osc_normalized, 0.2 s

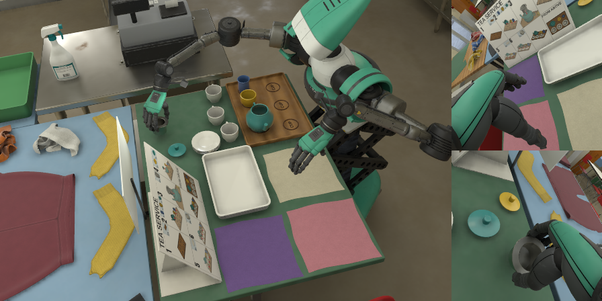R 730 -220 76, 0 0 -100, 82 58 0, 61, tips 15 11 124, 21 85 125, 4 87 125, -13 85 122, -27 83 109. L 400 332 213, 0 1 -100, -100 0 0, 96, tips 15 12 123, 21 -106 124, 4 -106 125, -13 -107 122, -28 -104 102. Base. Camera 968 1095 1282, -24 -64 -73, -90 43 -7

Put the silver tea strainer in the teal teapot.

[-0.010, 0.003, 0.030, 0.000, 0.000, 0.000, 0.04, 0.000, 0.000, 0.000, 0.000, 0.000, 0.000, 0.000, 0.000, 0.000, 0.000, 0.000, 0.000, 0.000, 0.000, 0.000, 0.000, 0.000, 0.000, 0.000, 0.000, 0.000, -1.00, 0.000, 0.000, 0.000, 0.000, 0.000, 0.000, 0.000, 0.000, 0.000, 0.000, 0.000, 0.000, 0.000, 0.000, 0.000, 0.000, 0.000, 0.000]
